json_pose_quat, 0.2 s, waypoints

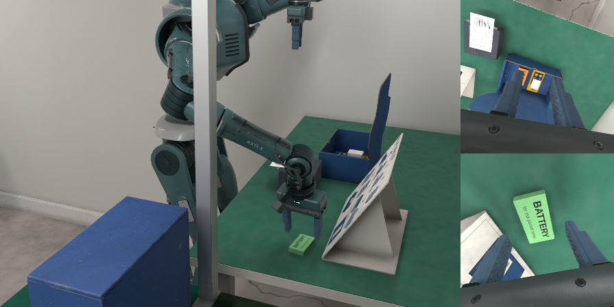R 434 -444 49, 5 21 -98, -97 23 0, 68. L 299 80 400, 1 0 -100, 0 100 0, 35. Base. Camera 615 -1631 753, -27 88 -39, 95 30 0
{"right": {"position": [0.434, -0.444, 0.049], "rotation": [0.085, -0.619, 0.779, 0.065], "gripper": 0.068}, "left": {"position": [0.299, 0.080, 0.400], "rotation": [0.003, -0.002, 1.000, 0.002], "gripper": 0.035}, "base": [0.000, 0.000, 0.000]}

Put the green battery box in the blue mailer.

{"right": {"position": [0.435, -0.444, 0.025], "rotation": [0.084, -0.618, 0.779, 0.063]}, "left": {"position": [0.298, 0.080, 0.400]}}
